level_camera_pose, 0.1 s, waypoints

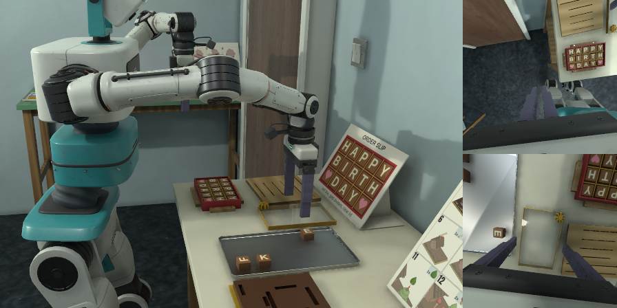R 179 515 1117, 0 100 0, -19 0 98, 122. L -142 344 1454, 0 100 0, 20 0 -98, 14. Base. Camera 562, 0 33 95, 100 -2 0
R545629529500600500481500598122 L464586614500600500520500402014 B500500500

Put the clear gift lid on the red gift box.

R545633529501600500481500598122 L465586613500600500520500402014
